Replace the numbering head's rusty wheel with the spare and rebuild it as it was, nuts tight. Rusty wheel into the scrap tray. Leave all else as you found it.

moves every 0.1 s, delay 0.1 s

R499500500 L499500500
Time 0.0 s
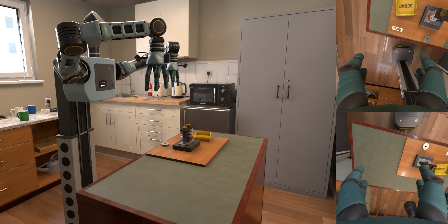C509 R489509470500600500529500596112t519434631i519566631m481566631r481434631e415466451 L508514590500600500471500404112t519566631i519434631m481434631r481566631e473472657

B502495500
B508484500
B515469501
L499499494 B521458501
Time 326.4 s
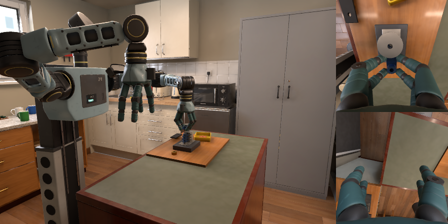C509 R477523403500600500528500596112t519434631i519566631m481566631r481434631e402484394 L521563517499600500586501449017t519515631i519483630m481484631r481516631e486506585

hold
hold
hold
L499504501
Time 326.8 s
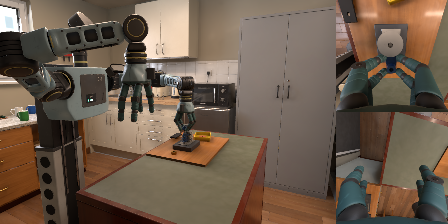C509 R477523403500600500528500596112t519434631i519566631m481566631r481434631e402484394 L521564517499600500586501449017t519515631i519483630m481484631r481516631e486506585

L498508501
L498508501
hold
hold
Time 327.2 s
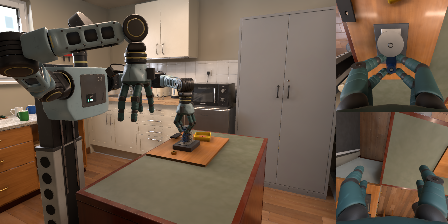C509 R477523403500600500528500596112t519434631i519566631m481566631r481434631e402484394 L521566517500600500586501449017t519515631i519483630m481484631r481516631e486507585

L499501502
L500500502
L499500502
L498500501500499500500
L497499500
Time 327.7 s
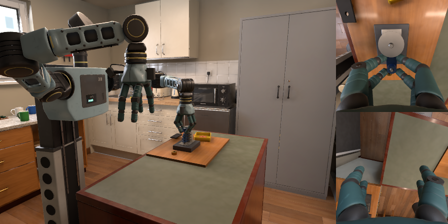C509 R477523403500600500528500596112t519434631i519566631m481566631r481434631e402484394 L521566517500600500586501449017t519515631i519483630m481484631r481516631e486507585

L498498499500500500500
L500498499500502500500
L501498500
L500499501
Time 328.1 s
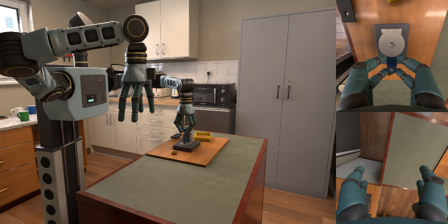C509 R477523403500600500528500596112t519434631i519566631m481566631r481434631e402484394 L521566517499600500586501448017t519515631i519483630m481484631r481516631e486507585

L499499503500499499500
L499500502
L499500501
L498500500500500500500
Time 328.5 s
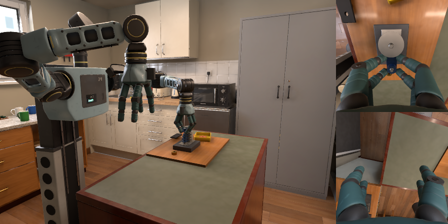C509 R477523403500600500528500596112t519434631i519566631m481566631r481434631e402484394 L521566517500600500586500449017t519515631i519483630m481484631r481516631e486507586

hold
hold
hold
L499503501
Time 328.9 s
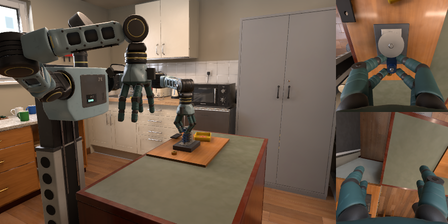C509 R477523403500600500528500596112t519434631i519566631m481566631r481434631e402484394 L521567517500600500586500449017t519515631i519483630m481484631r481516631e486507585

L499506501
L499508501
L499506501
hold
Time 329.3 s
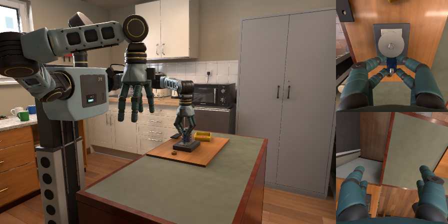C509 R477523403500600500528500596112t519434631i519566631m481566631r481434631e402484394 L521569517500600500586500449017t519515631i519483630m481484631r481516631e486508585

hold
hold
L499500501t500491497i500516494m500516494r500484494
Lt500497499i500505498m500505498r500495498
Lt500501500i500499500m500499500r500501500
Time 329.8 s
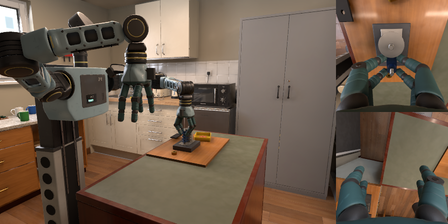C509 R477523403500600500528500596112t519434631i519566631m481566631r481434631e402484394 L521569517500600500586500449017t519515631i519483630m481484631r481516631e486508585

Lt500503500i500497500m500497500r500503500
Lt500505500i500495500m500495500r500505500
Lt500518500i500482500m500483500r500517500
Lt500518500r500517500
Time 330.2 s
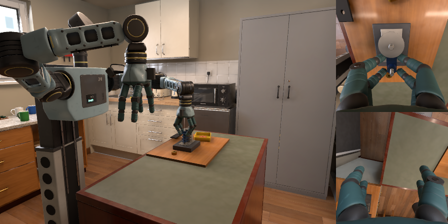C509 R477523403500600500528500596112t519434631i519566631m481566631r481434631e402484394 L521569517500600500586500449025t519520631i519479631m481480631r481520631e486508585

Lt500513500i500489500r500513500
Lm500494500r500506500
hold
L499498501
L499492501
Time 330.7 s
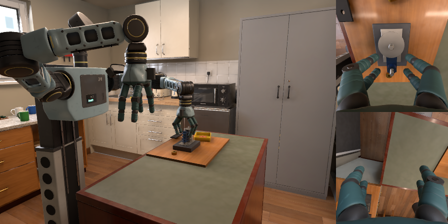C509 R477523403500600500528500596112t519434631i519566631m481566631r481434631e402484394 L521569517500600500586500449054t519535631i519465631m481465631r481535631e486508585

L499483501
L499469501
L499458502
L497451507
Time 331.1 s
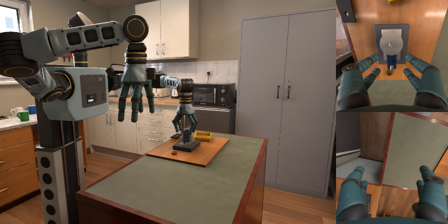C509 R477523403500600500528500596112t519434631i519566631m481566631r481434631e402484394 L521565517500600500586500449054t519535631i519465631m481465631r481535631e486506586

L495453516
L491474531
L488501545
L485525554500499501500
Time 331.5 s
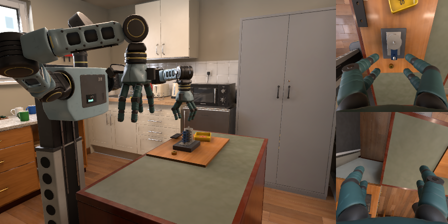C509 R477523403500600500528500596112t519434631i519566631m481566631r481434631e402484394 L520550521500600500586500449054t519535631i519465631m481465631r481535631e484501590

L484537557
L484541557e473514547
L484543556e471512543
L484544553e470512538
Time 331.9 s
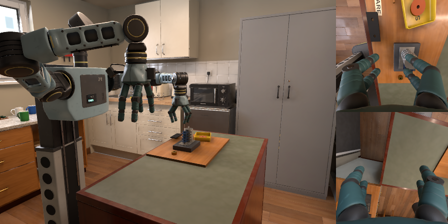C509 R477523403500600500528500596112t519434631i519566631m481566631r481434631e402484394 L515560540500600500586500449054t519535631i519465631m481465631r481535631e477505607

L485545548500499500500e472511532
L489541535
L493534522
L497522510
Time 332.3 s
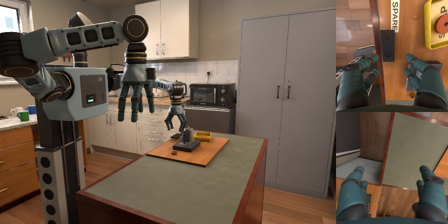C509 R477523403500600500528500596112t519434631i519566631m481566631r481434631e402484394 L511575556500600499587500450054t519535631i519465631m481465631r481535631e467509619

L499511503
L499504501
hold
hold
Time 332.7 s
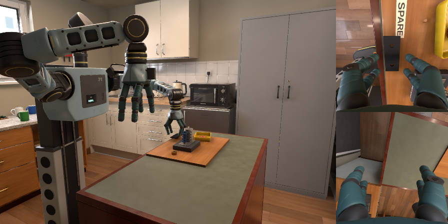C509 R477523403500600500528500596112t519434631i519566631m481566631r481434631e402484394 L510581559500600500587500450054t519535631i519465631m481465631r481535631e466510620

hold
hold
L499505500t500495500i500505500m500505500r500495500
L499509500
L499512500500501500500t500495500m500505500r500495500
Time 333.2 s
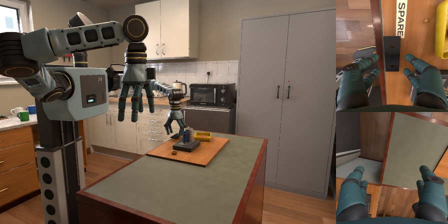C509 R477523403500600500528500596112t519434631i519566631m481566631r481434631e402484394 L510582559500600500587500450050t519533631i519467631m481467631r481533631e466511620

L499511500t500495500i500505500m500505500r500495500
Lt500495500i500505500m500505500r500495500
L499503500t500494500i500505500m500505500r500494500
Lt500494500i500505500m500506500r500494500
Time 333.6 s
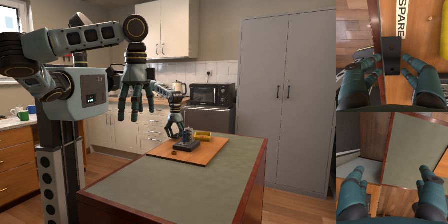C509 R477523403500600500528500596112t519434631i519566631m481566631r481434631e402484394 L510586559500600500586500449039t519527631i519472631m481472631r481528631e467512619

Lt500494500i500505500m500506500r500494500
Lt500499500i500500501m500506500r500494500
Lt500494498i500508498m500508497r500491497
Lt500486495i500522493m500522492r500478492
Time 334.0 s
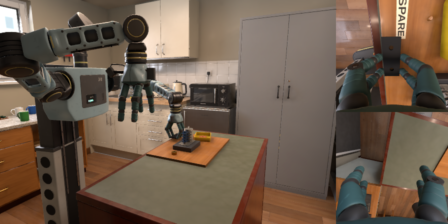C509 R477523403500600500528500596112t519434631i519566631m481566631r481434631e402484394 L510586559500600500586500449034t519524632i519474632m481475632r481524632e467512619

Lt500477490i500534484m500533484r500467484
Lt500477490i500536483m500536483r500466483
L499498500
L499492500m500535483
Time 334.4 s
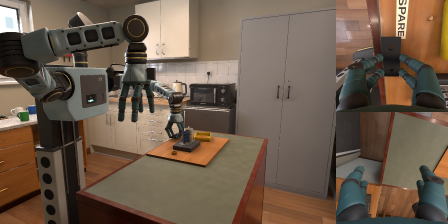C509 R477523403500600500528500596112t519434631i519566631m481566631r481434631e402484394 L510586559500600500586500449030t519521630i519476631m481476631r481522631e467512619

L499483499
L501467492
L504454482
L509450467
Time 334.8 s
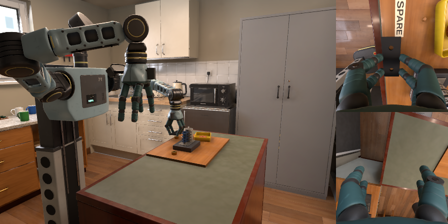C509 R477523403500600500528500596112t519434631i519566631m481566631r481434631e402484394 L511577556500600499586500449030t519521630i519476631m481476631r481522631e467510619

L512453456
L514458448
L515460444
L515463443e530483448
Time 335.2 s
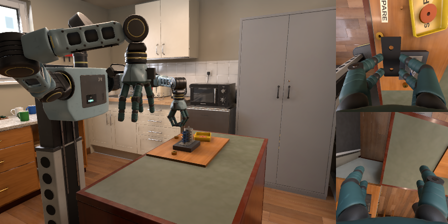C509 R477523403500600500528500596112t519434631i519566631m481566631r481434631e402484394 L515564543499600500586500449030t519521630i519476631m481476631r481522631e474507611

L515466444
L514480449
L512497457500501499500
L507514472
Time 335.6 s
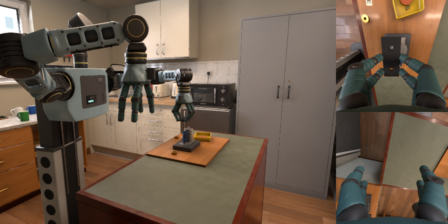C509 R477523403500600500528500596112t519434631i519566631m481566631r481434631e402484394 L520554524499600500586501449030t519521630i519476631m481476631r481522631e483502594

L503523486
L500520497
hold
L499504501
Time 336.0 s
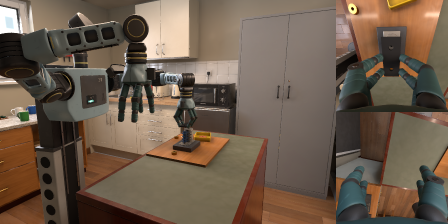C509 R477523403500600500528500596112t519434631i519566631m481566631r481434631e402485394 L521560518500600500586501449030t519521630i519476631m481476631r481522631e486504586

hold
hold
L499499501
hold
hold
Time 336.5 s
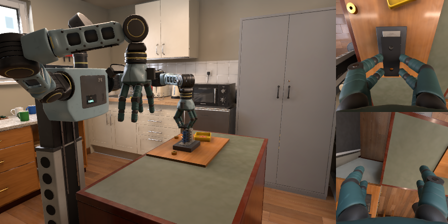C509 R477523403500600500528500596112t519434631i519566631m481566631r481434631e402484394 L521561518500600500586500449030t519521630i519476631m481476631r481522631e486504586

hold
L500500501
L500500502500499500500
L500501502t500479491i500536482m500535482
L500501502
L499503501
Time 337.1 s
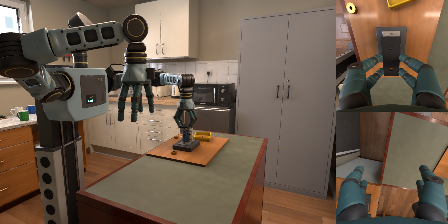C509 R477523403500600500528500596112t519434631i519566631m481566631r481434631e402484394 L522561519500600500586500449030t519521630i519476631m481476631r481522631e486505586

L499504501
L499507500
L499509501
L499508501
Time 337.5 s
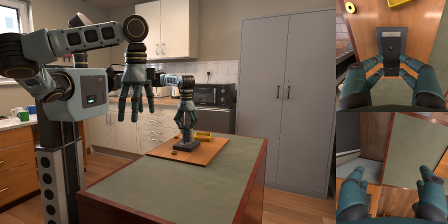C509 R477523403500600500528500596112t519434631i519566631m481566631r481434631e402484394 L522563519500600500586500450030t519521630i519476631m481477631r481522631e486505586

L499506501
L499503501
hold
hold
